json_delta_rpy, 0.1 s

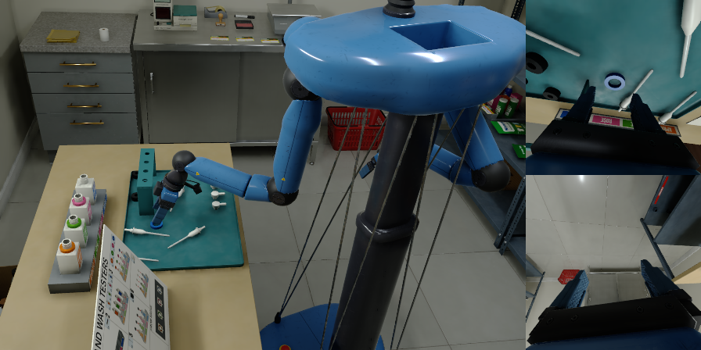R 211 -215 129, 52 0 -85, 0 100 0, 94. L 340 558 58, 13 39 -91, -95 31 0, 62. Base. Camera -945 868 1160, 72 -39 -58, -43 -90 7

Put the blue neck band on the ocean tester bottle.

{"left": {"position": {"x": 0.0, "y": 1.5, "z": -7.9}}}
